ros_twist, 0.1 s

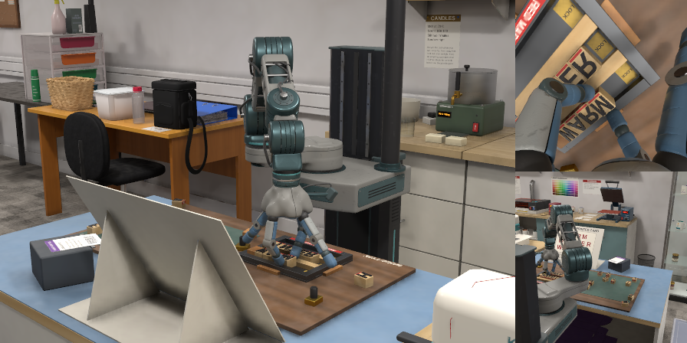R 511 267 46, 0 1 -100, 100 0 0, 30, tips 0 -25 158, 119 0 143, 0 24 158, -119 0 142. Base. Camera 1594 1189 585, -71 -66 -24, -68 73 -1

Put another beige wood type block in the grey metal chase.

twist: {linear: {x: 0.000, y: 0.000, z: 0.012}, angular: {x: 0.00, y: 0.00, z: 0.00}}
gripper: {position: 0.038}
thumb: {thumb_x: 0.000, thumb_y: -0.013, thumb_z: 0.002}
index: {index_x: 0.000, index_y: 0.000, index_z: 0.000}
middle: {middle_x: 0.000, middle_y: 0.023, middle_z: 0.002}
ring: {ring_x: 0.000, ring_y: 0.000, ring_z: 0.000}
cmd_vel: {linear: {x: 0.000, y: 0.000}, angular: {z: 0.00}}
